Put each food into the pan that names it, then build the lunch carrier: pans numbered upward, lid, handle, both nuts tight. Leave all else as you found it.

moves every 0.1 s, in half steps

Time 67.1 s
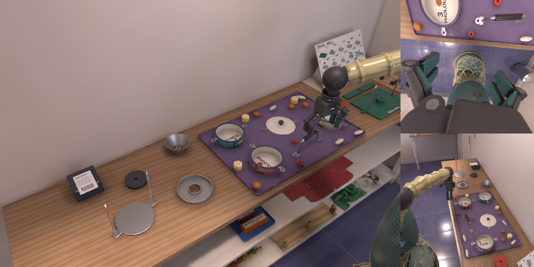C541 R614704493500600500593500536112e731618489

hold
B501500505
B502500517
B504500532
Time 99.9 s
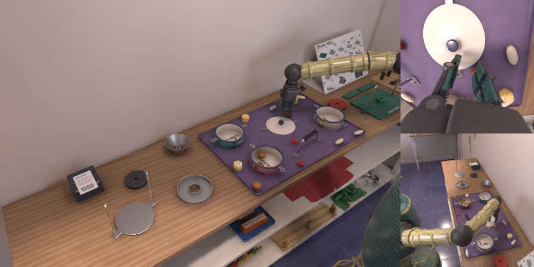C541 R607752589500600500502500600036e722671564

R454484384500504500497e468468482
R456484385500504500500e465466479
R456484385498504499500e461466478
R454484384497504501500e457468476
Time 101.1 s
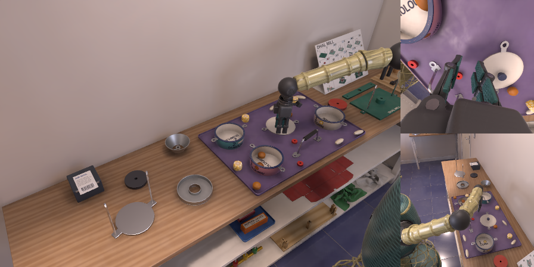C541 R592747550500600500507500600033e707658555

R511500523500522500517
R517500536500536500500
R521500548500548500500e520496498
R527500561500558500500e523496500
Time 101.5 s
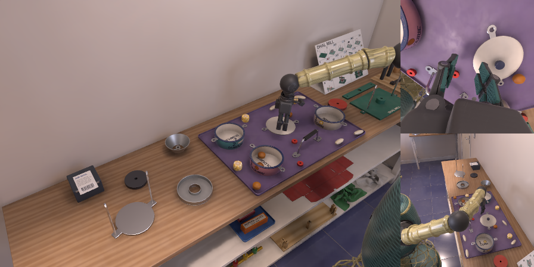C541 R596747560500600499537501593050e710657555

R531502568503564499500e524494498
R531502568503566499500
R529500568502566501500
R529500568500566500500e517490495
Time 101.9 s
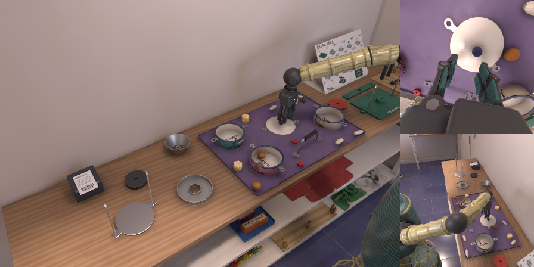C541 R603748575500600500577500563050e715655554

R531500568500566500500e513494498
R531502568503566499500e512494496
R532500566503566499500e508494494
R532500566501566498500e504494495
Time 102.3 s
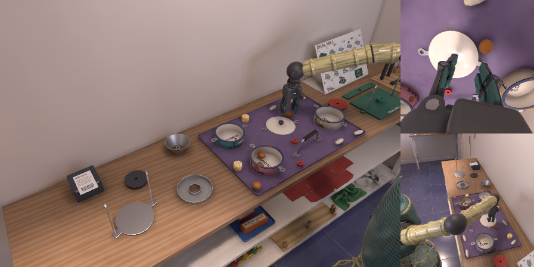C541 R610748590500600500598500517050e718655553

R529500568501566498500e501494496
R527502562503560499500
R524502553502550501500
R517500536502536501500
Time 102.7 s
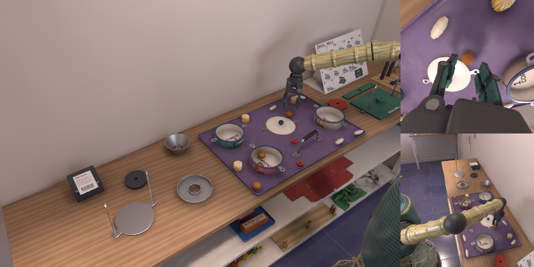C541 R616749603500600500597500475050e718654553

R511498523502524501500
R505498510501512498500
hold
R498500499
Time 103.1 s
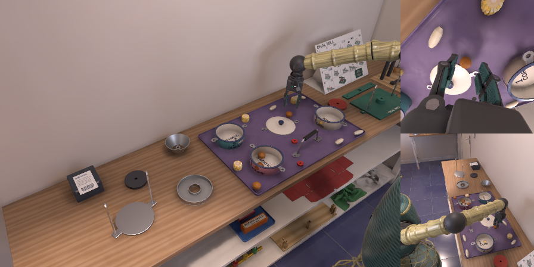C541 R617748605501600500595499468050e717653552

R498500499502500501500
hold
hold
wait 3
R503498499
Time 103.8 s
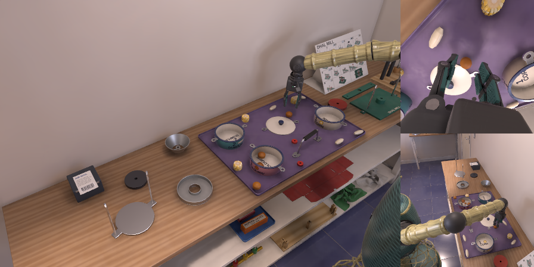C541 R617749605500600500595500467050e717653552

hold
hold
hold
R500516500e501512509
R500534500
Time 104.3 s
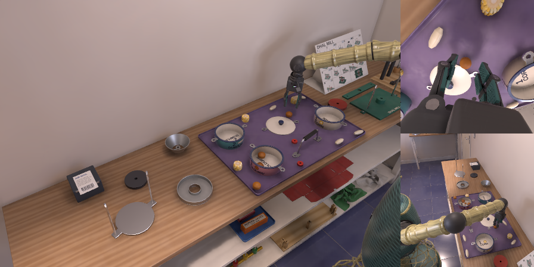C541 R617750605500600501595500467050e717654553

R499552502
R499560502
R500554500
R501536498e498516512
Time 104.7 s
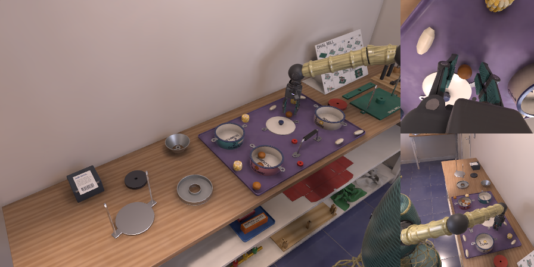C541 R617762606500600500595500467051e715657555

R501518498e503512510
Re501504503
hold
R501496498500500500481
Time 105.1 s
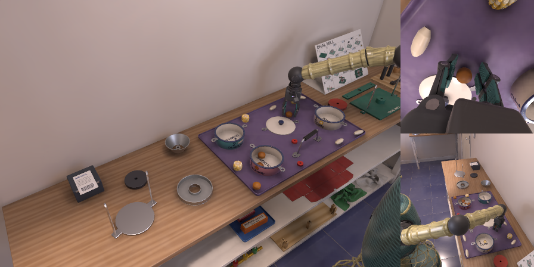C541 R617764606500600500595500467051e715659556

R500498500
hold
hold
hold
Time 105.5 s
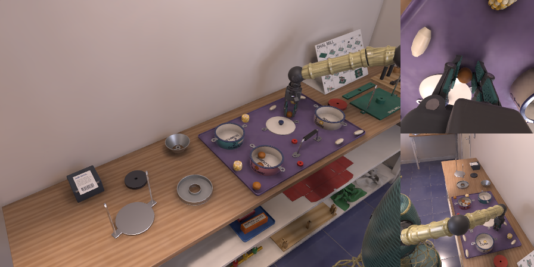C541 R617764606500600500595500467033e715659556

hold
R499480497
R496458492500496500500
R489436471500484500500
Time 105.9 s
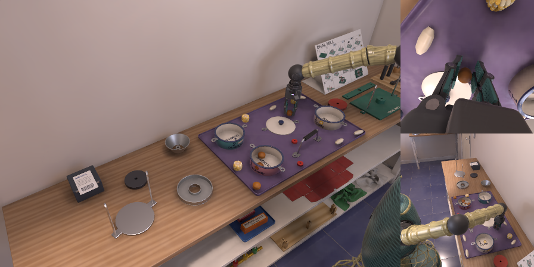C541 R617760605500600500595500469032e716657555

R477428445500472500500e511474481
R464442417500458500500e506476483
R454466395500446500500e495482485
R450482385498438499500e485486488
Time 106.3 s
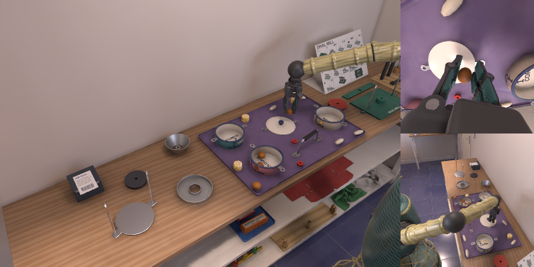C541 R610748588500600501600500499032e717651551

R450490383498438499500e480490491
R451492381498438499500e475492493
R451492381498438499500e468494493
R449492380497436501500e463496491
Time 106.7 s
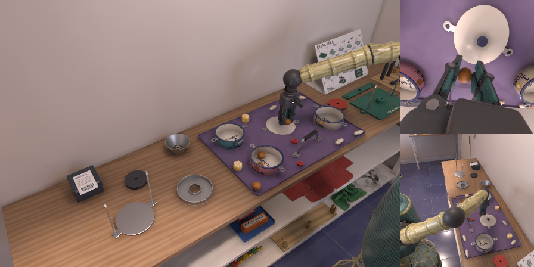C541 R599745563500600501590499544032e711649549

R448492382497438501500e458498492
R448490382498438499500e454498492
R450492383498438499500e448500490
R448492382497438501500e445502489
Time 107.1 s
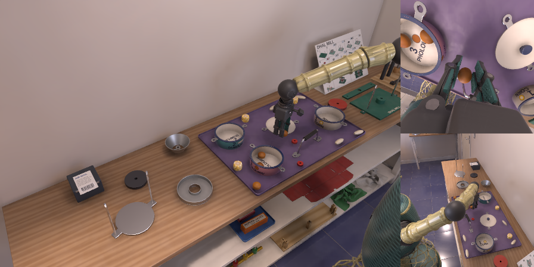C541 R588743537501600501559499580032e701648546

R450494383497438501500e441504488
R454500390497442501500e441506488
R459506405498450499500e443510488
R471516437498466499500
